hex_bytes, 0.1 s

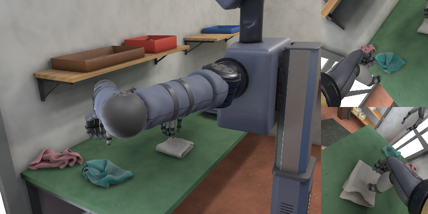R 37 559 1282, -2 100 -3, -53 -3 -85, 46, tips 14 16 124, 21 77 125, 4 78 125, -13 78 122, -27 80 110. L -216 434 976, 0 100 0, 51 0 -86, 41, tips 15 -19 124, 21 -75 125, 4 -75 125, -13 -75 122, -28 -78 109. Base. Camera 647, -2 32 95, 100 5 0

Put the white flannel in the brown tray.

8008147FB80080080081580A7EE8008008008008008008007FF81680080080080080080080080080080091D800800800800800800800800800800800800800800800800800800
